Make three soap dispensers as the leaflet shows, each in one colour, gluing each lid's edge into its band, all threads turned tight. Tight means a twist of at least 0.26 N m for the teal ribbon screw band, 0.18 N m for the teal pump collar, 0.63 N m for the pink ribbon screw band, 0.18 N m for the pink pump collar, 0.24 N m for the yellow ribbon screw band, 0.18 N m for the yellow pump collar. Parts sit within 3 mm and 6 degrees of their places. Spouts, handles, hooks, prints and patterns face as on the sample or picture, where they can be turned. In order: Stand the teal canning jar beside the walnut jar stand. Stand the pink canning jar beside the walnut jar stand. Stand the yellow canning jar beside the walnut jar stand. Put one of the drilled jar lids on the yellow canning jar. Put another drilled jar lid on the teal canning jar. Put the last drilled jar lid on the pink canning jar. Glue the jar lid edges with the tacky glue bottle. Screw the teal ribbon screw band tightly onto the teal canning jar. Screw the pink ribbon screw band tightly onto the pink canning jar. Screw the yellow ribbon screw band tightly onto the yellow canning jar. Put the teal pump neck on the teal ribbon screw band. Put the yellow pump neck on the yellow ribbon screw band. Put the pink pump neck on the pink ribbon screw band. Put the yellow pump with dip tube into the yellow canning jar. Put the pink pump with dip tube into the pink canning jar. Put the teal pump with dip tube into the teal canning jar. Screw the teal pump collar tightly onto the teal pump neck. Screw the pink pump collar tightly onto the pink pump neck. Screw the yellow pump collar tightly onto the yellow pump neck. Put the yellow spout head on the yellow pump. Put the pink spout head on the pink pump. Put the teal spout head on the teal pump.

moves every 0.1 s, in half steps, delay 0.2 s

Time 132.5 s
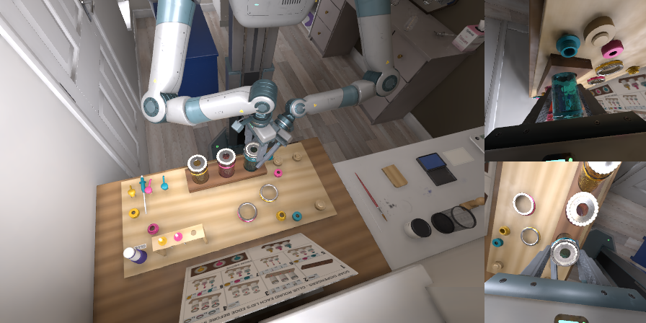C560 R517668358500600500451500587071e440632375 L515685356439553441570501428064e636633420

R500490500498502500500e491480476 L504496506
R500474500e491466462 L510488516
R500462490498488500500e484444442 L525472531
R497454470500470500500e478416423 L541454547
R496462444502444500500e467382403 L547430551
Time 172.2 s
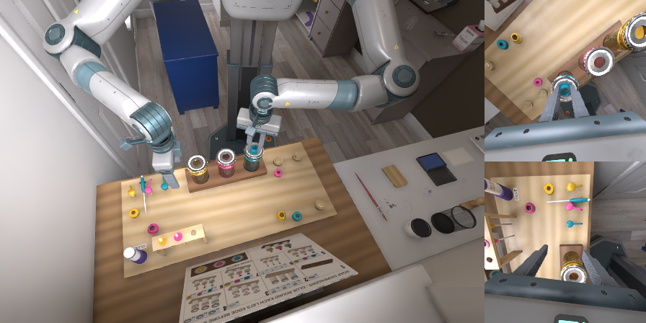C560 R450666331500600500489500599088e388593389 L517665357501600500403501523025e601593366

L502520502
L502510502
L502500502500500502500
L502496502
L503492504
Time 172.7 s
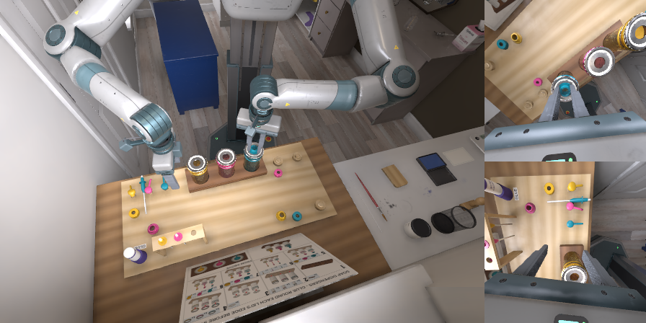C560 R450667331500600500489500599088e388594389 L517665357501600500403501523025e601593366

hold
hold
hold
hold
hold
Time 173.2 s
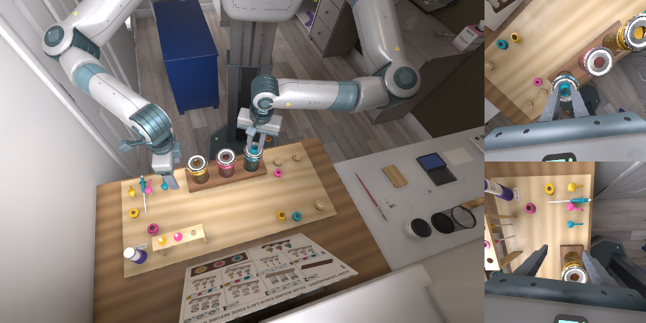C560 R450666331500600500489500599088e388593389 L517664357500600500403500523025e601593366

hold
L500500502
L500502502
L502504502
L502504502
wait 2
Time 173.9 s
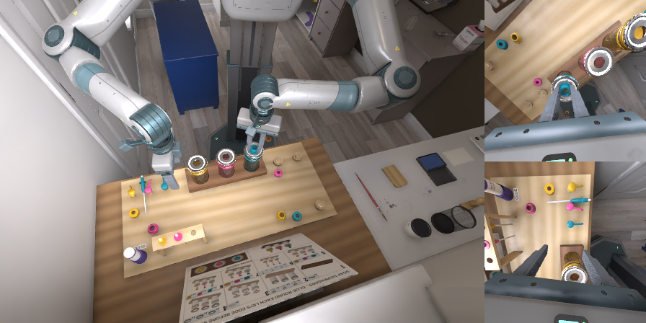C560 R450666331500600500489500599088e388593389 L517665357500600500403500523025e601593366

hold
R499498494500492500500 L502502502500500500512
R493498485500482500500 L502500502
R483498469500464500500 L504488501
R473498450498446500500e512478477 L507476494
R463496430498424500500 L517462474
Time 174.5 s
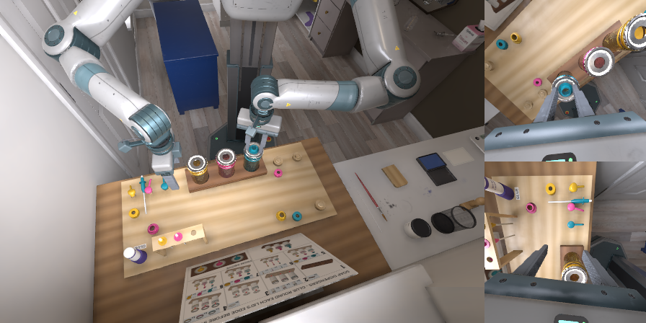C560 R450666330500600500485500599088e388593389 L517665357500600500403500523037e601593366

R454496414498406500500 L530458449
R450496404498396500500 L547474419
R449498400498392500500 L557496398
R453498410498400502500 L563528389
R458496423498414502500 L561554391
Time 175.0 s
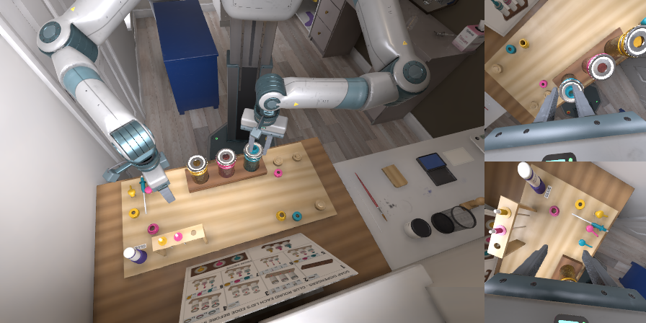C560 R442666316501600500439500579088e391588384 L520659351500600500403500523037e604588365

R468496445498436502500 L560572396
R478496464498456500500 L559580398
R490498482 L559582398
L557582398
L555580403
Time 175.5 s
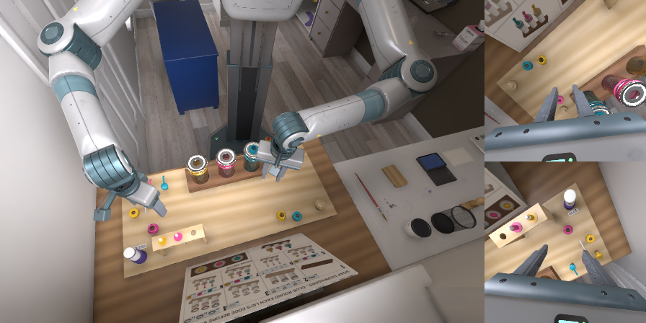C560 R434667301500600500406500535088e396585377 L532669329500600501403500523037e608588366

L551574410
L540558428
L530542449
L517524474
R501496504
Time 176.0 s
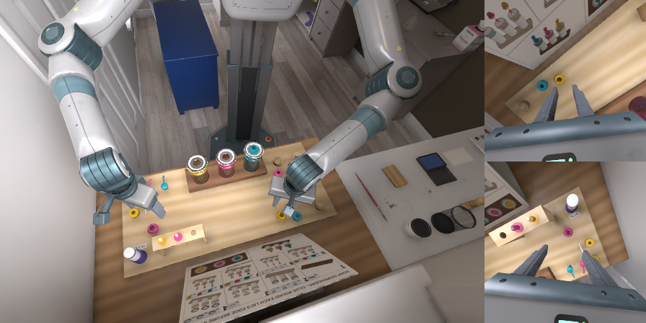C560 R433667300500600500405500530088e397585377 L542684309500600501403500523037e602593366

hold
hold
hold
L500510502
L500522502
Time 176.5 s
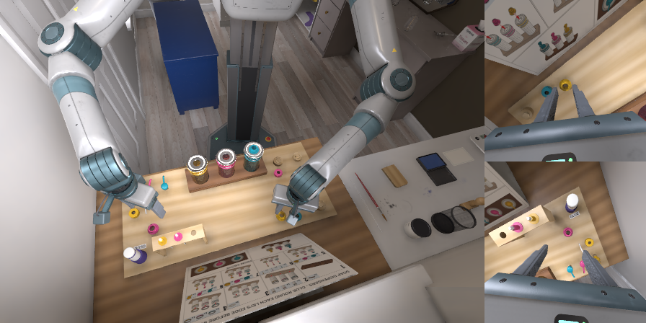C560 R433666300500600500405500530088e397585377 L544688306500600500403500523037e599594366

L501538504
L501546504
L503546504
L503536504
L502520502
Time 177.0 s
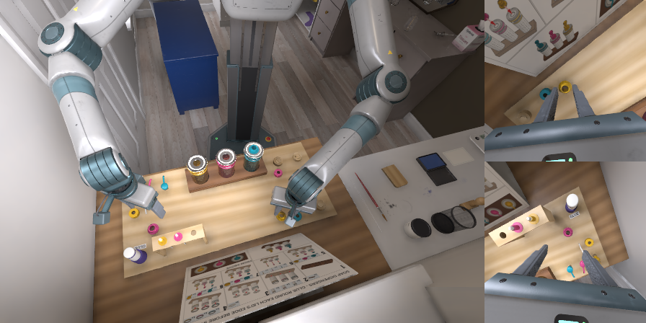C560 R433666300500600500405500530088e397585377 L544693306500600500403500523037e597597367

hold
hold
hold
hold
L501498504500500500463
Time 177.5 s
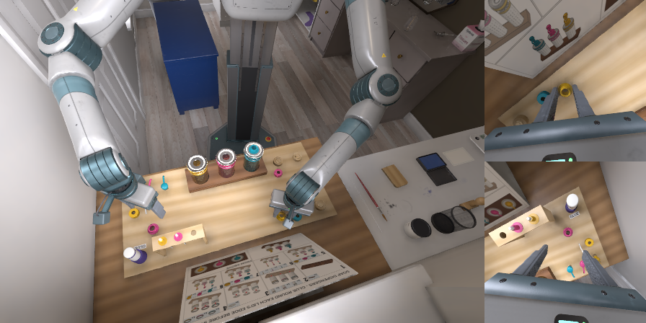C560 R433666300500600500405500530088e397585377 L544698306500600500403500523037e595599368

hold
hold
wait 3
L501492504
L499480504
L486466509
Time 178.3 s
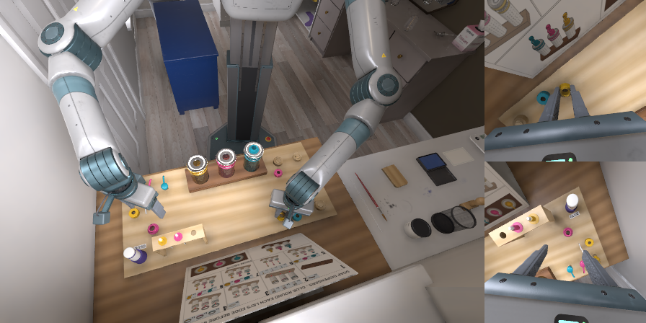C560 R433666300500600500405500530088e397585377 L544698306500600500403500523025e595599368

L461452520
L435442534
L413434544e476474483
L400430551
L392428553
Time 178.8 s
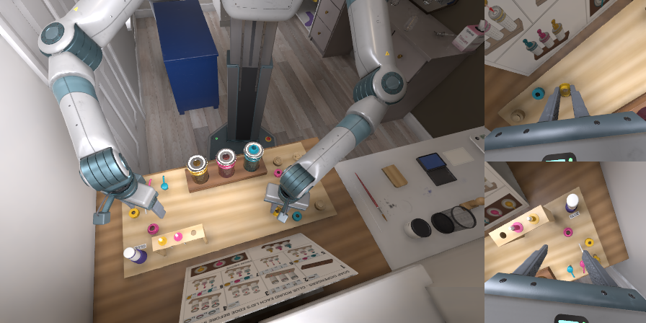C560 R433666300500600500405500530088e397585377 L538690309500600500403500523025e596597367

L392428553
L393428555
L393428555
L392428553
L392430553
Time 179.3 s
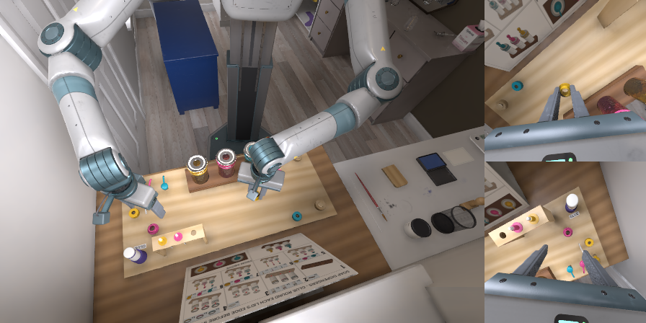C560 R433667300500600500405500531088e397585377 L516676319500600500403500523025e589592363

L393430555
L391432555
L389438556
L385450558e402476500
L382466559
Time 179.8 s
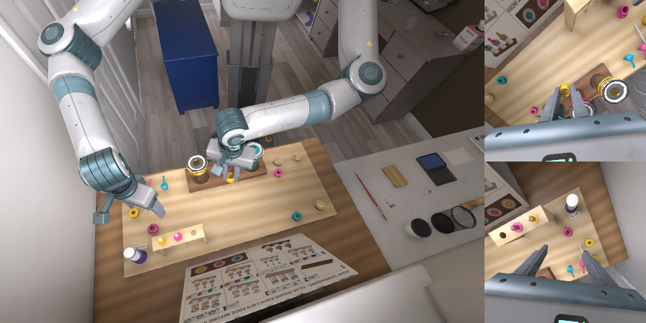C560 R433667300500600500405500530088e397585377 L494663329500600500403500523025e575588361

L385480556
L396492552
L421502541
L450514527
L477518515
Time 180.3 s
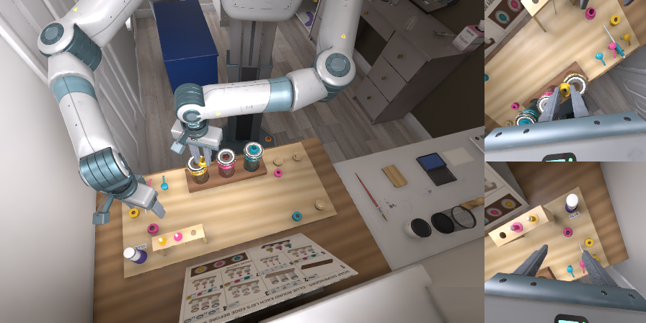C560 R433667300500600500405500530088e397585377 L471658340500600501403500523025e555584362

hold
hold
hold
hold
L500500502
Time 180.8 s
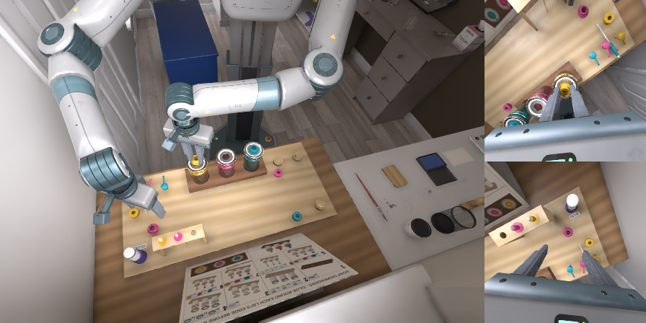C560 R433666300500600500405500530088e397585377 L466660342500600500403500523025e549586364

L500504500
L500510500
L500514500
L500518502
L502522502
L502526502
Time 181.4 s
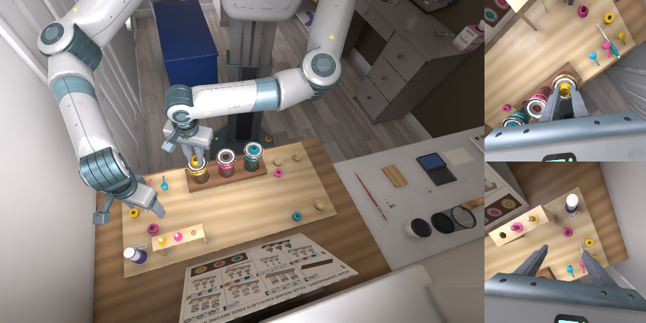C560 R433666300500600500405500531088e397585377 L466662342500600501403500523025e548587365

L502528502
L502530502
L502536502
L502538502
L502534502
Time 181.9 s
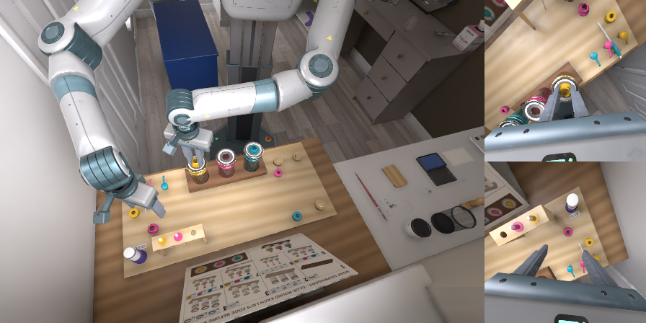C560 R433666300500600500405500530088e397585377 L466664342500600500403500523025e547588366

L502528502
L502520502
L502510502
L502500502
L502496502
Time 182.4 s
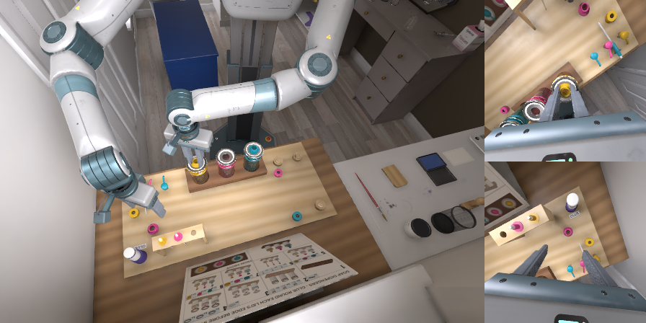C560 R433666300500600500405500530088e398585376 L466665342500600500403500523025e546588366

L503492504
L503492504
hold
hold
L503496504
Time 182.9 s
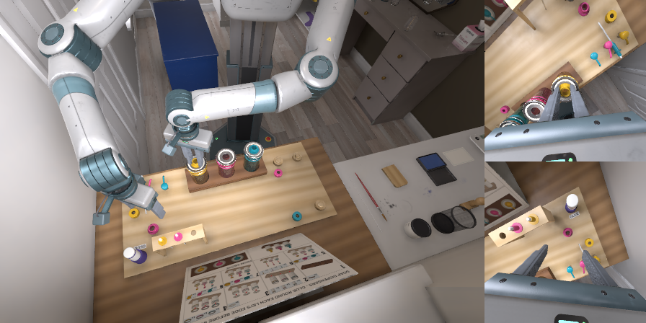C560 R433667300500600500405500531088e397585377 L466665342500600501403500523025e547588366

L502500502
L502504502
L502504502
hold
hold
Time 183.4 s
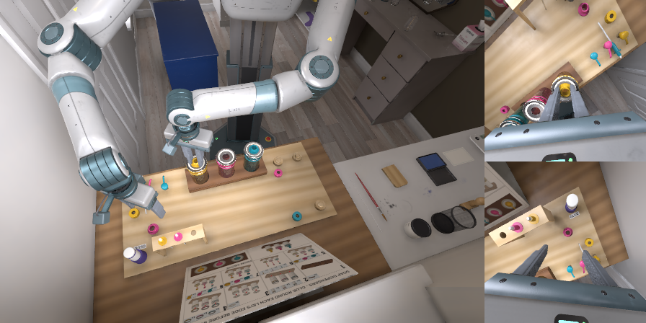C560 R433666300500600500405500531088e397585377 L466665342500600500403500523025e548588366

L502498502
L502496502
L502494502
L502492502
L503490504
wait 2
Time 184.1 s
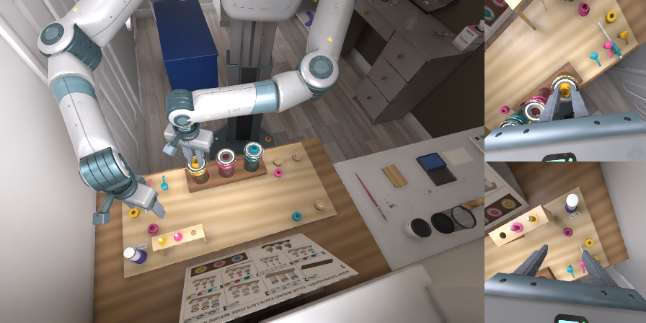C560 R433667300500600500405500530088e397585377 L466665341500600501403500523025e548588366

hold
hold
L500500502
L500502502
L503504504
L503504504
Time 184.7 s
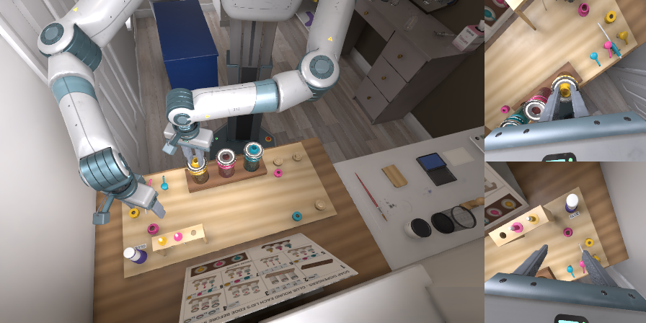C560 R433666300500600500405500531088e397585377 L466664342500600500403500523025e548588365

L503504504
hold
hold
hold
R500508498500498500460 L502502502500500500512
R496522493500496500460 L502500502
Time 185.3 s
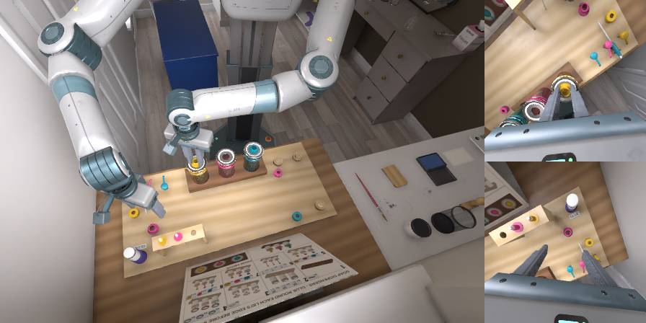C560 R433666300500600500405500530088e397585377 L466665342500600500403500523025e548589366

R492548483500494500460e532516485 L504488501
R489572476500492500500e547524478 L511474504500498500500
R486588470500492500500 L535458509500492500500
R483590469498492502500 L562448516500482500500
R485574477498494502500 L599456523500474500500e601494475
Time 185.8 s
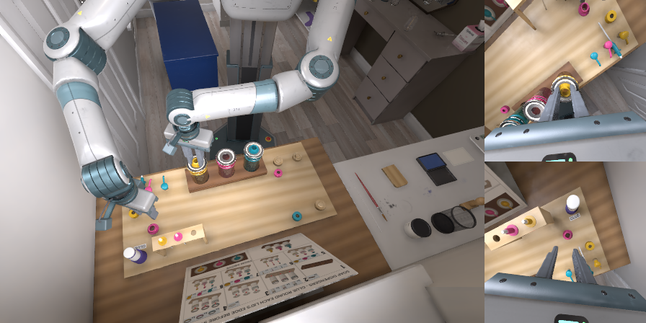C560 R432673298501600500404501528037e400587375 L466664342500600500403500523025e548588365

R490554484498494502500 L625470529500466500500e625504480
R494528493 L639486532500464500500e638512488
L644494536502462500500
L644498536502462500500
L644498536502460500500
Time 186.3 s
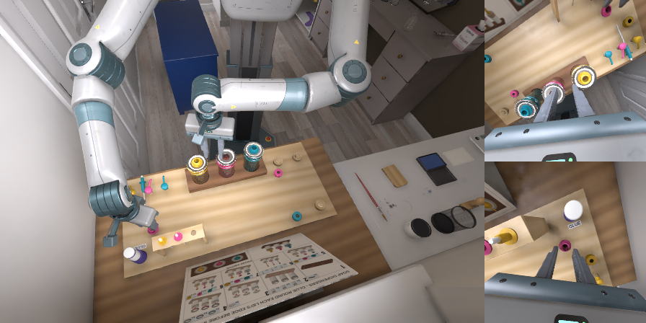C560 R429687292500600501403500523037e410593372 L484656345500600499400500506037e568587361

R500498502 L646500535502460500500
L648502535502460498500
L648508535502460498500
L644516534502460500500
L631532530502462500500
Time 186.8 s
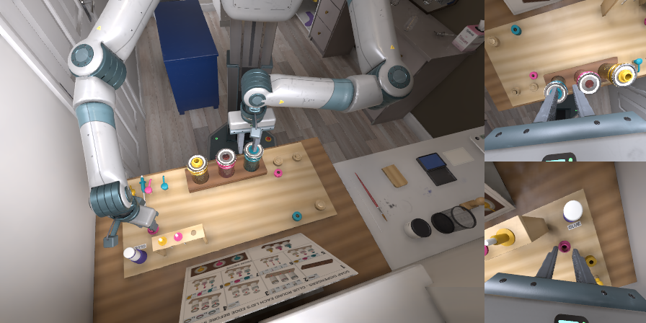C560 R429688292500600500403500523037e411593372 L513656352499600499402499479037e597591364

L614548528502466500500
L584550521502472498500
L556542515502480498500
L530524508
L513512505
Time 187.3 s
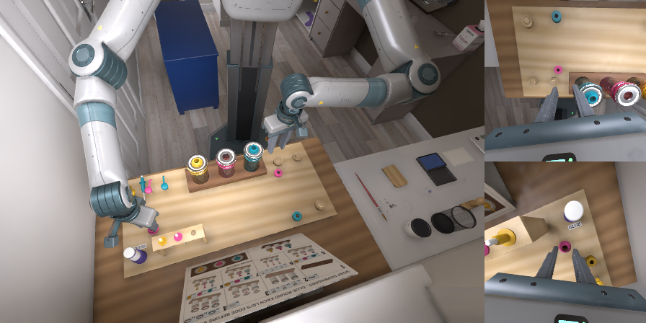C560 R429688292500600500403500523037e411593371 L537663357499600500411499455037e621595374

hold
hold
hold
R503508504
R503520504
R505536503
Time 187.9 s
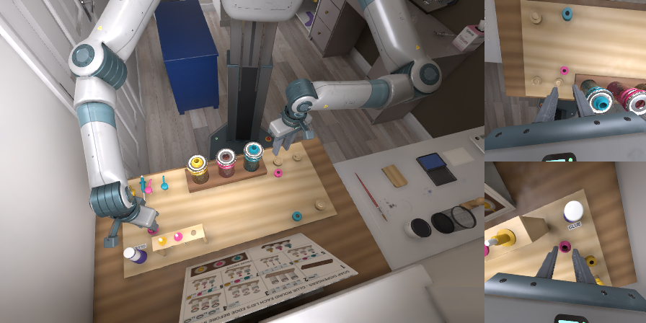C560 R429688292500600500403500523037e411593371 L541666358500600501413500451037e624597377

R503544504
R505542503
R501532504
R502518502
R501508504
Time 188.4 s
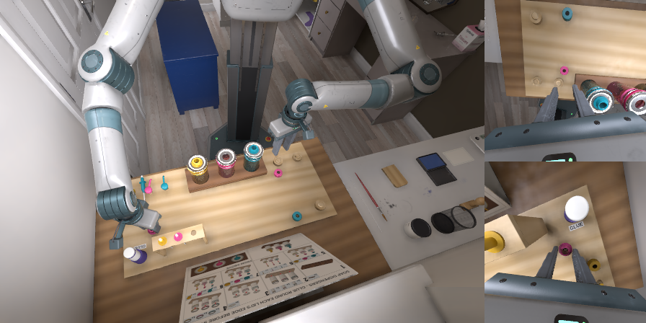C560 R429695292500600500403500523037e415596371 L541666358500600501413500451037e624597377

hold
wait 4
R501496504
hold
hold
R501496504500500500463
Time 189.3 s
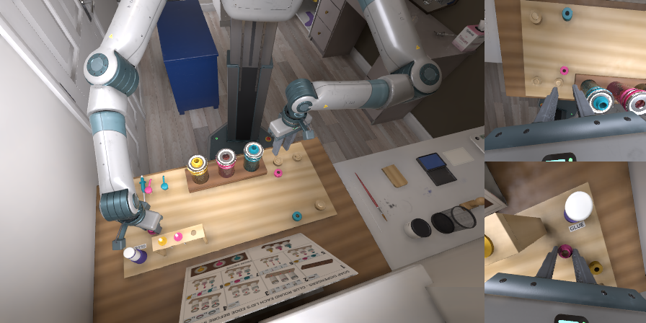C560 R429698292500600500403500523037e417598371 L541666358500600501413500451037e624597377

hold
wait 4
R503490504
R503478505
R515462515
R537446529
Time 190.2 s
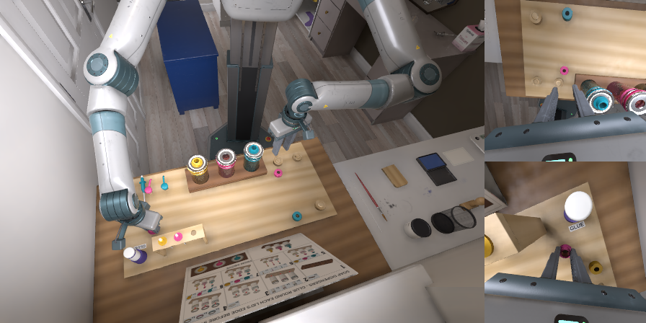C560 R429697292500600500403500523025e417598371 L541666358500600501413500451037e624597377

R561434547
R576424562e445474520
R586420570e452472516
R593418573
R595418572
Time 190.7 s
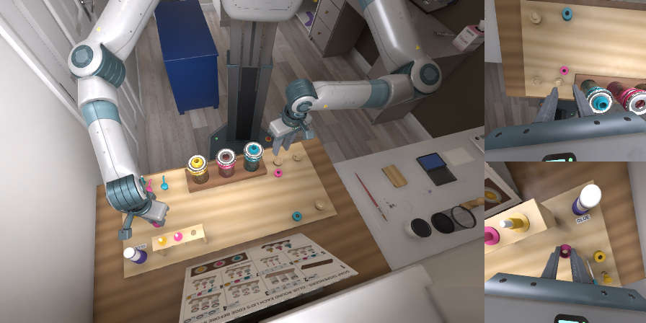C560 R437688298500600499403500523025e407594374 L541666358500600501413500451037e624597377

R595418572
R593420573
R595420574
R596424578
R597428582e513486485
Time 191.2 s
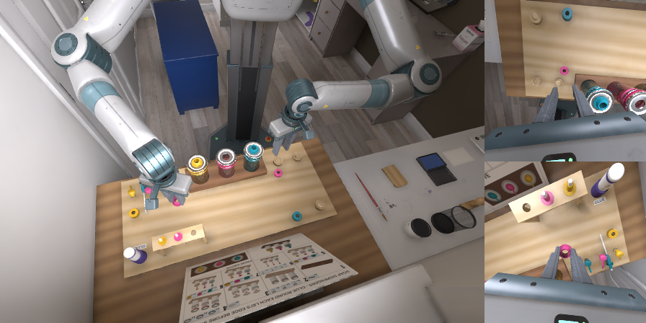C560 R455672311500600499403500523025e400590376 L541666358500600501413500451037e624597377

R596440588e519492484
R595454595e523500485
R593470603e528514488
R590482608e532520489
R583492607e535526491
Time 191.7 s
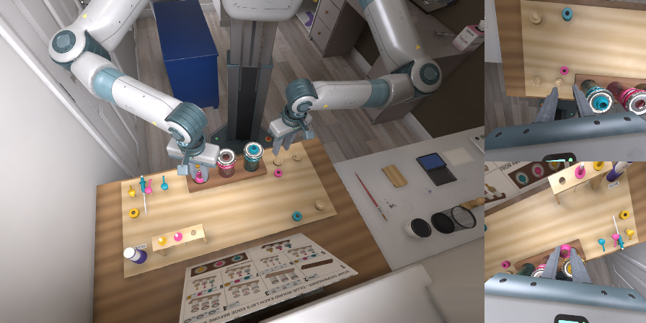C560 R474659328500600499403500523025e402588374 L541666358500600501413500451037e624597377

R573498597e535526491
R554506575
R534516548
R517520525
hold
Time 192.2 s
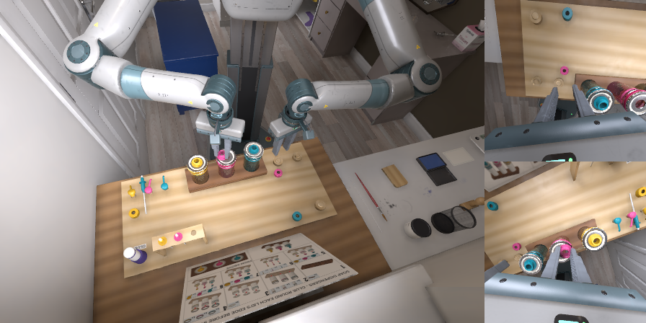C560 R489657347500600500403500523025e408592373 L541666358500600501413500451037e624597377

R503506505
hold
hold
R500502500
R502504498
R502510498
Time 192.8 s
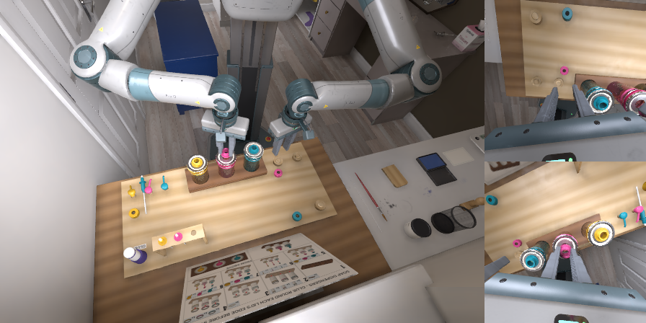C560 R492660350500600500403500523025e410595373 L541666358500600501413500451037e624597377

R500514500
R500520500
R498524502
R500528502
R500530502
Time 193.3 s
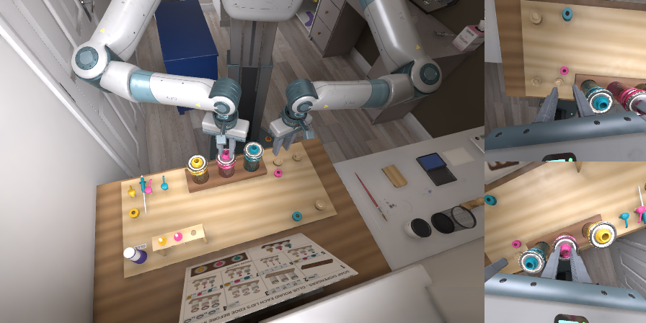C560 R492662349500600500403500523025e410596373 L541666358500600501413500451037e624597377

R500530502
R501536504
R501536504
R499534506
R499528506
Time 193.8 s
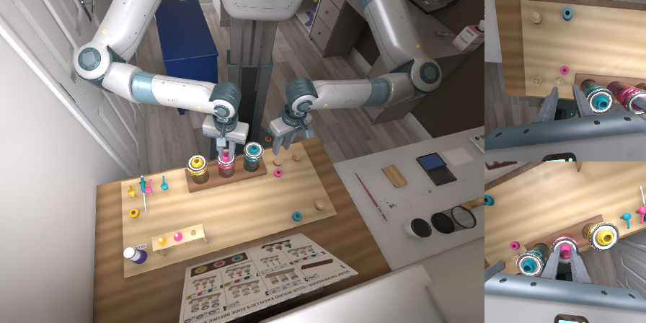C560 R492665349500600499403500523025e411597374 L541666358500600500413500451037e624597377

R499518506
R499508506
R499500506
R501494506
R501492504
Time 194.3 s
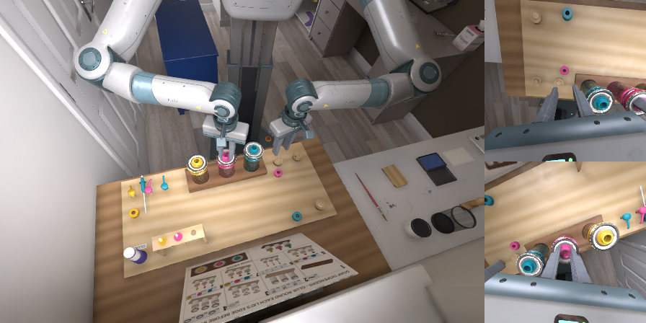C560 R492665349500600500403500523025e411597374 L541666358500600501413500451037e624597377

hold
R501490504
hold
hold
hold
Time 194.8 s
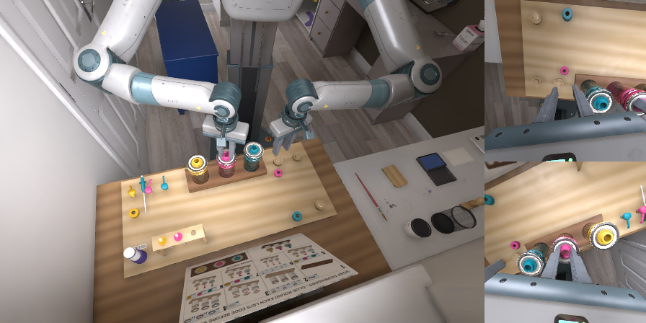C560 R492664349500600500403500523025e410597374 L541666358500600501413500451037e624597377

R500498502
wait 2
R501500504
R500502502
R500504502
R500504502
hold
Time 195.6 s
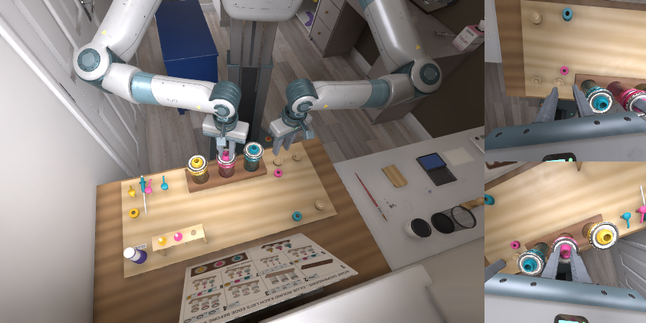C560 R492664349500600500403500523025e410597374 L541666358500600501413500451037e624597377

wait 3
R498502502
R498504500
hold
hold
R498504500500500500512
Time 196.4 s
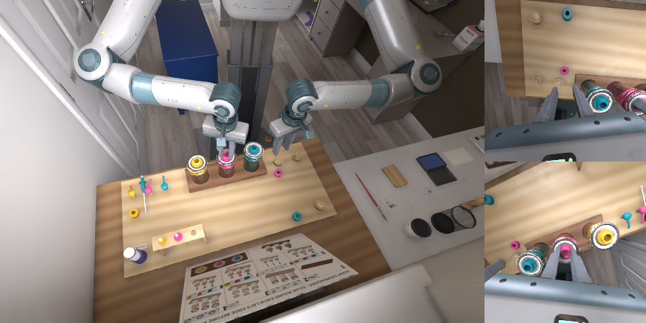C560 R492665349500600500403500523025e410597374 L541666358500600501413500451037e624597377

hold
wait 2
R498502502
R498492500
R495480497
R485464479498502500500
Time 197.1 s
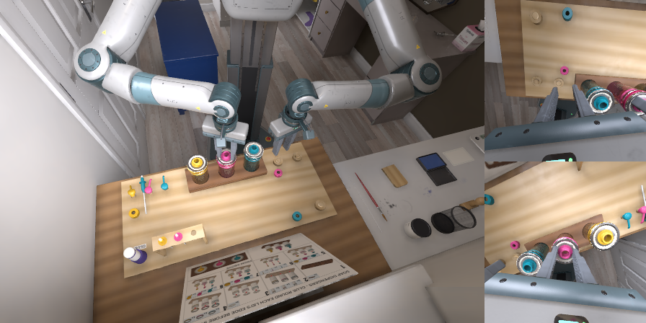C560 R492665349500600500403500523037e410597374 L541666358500600501413500451037e624597377

R473454457498504500500
R457452429500506500500e481454488
R445456409500508500500
R435464393500508500500
R430472388500508500500
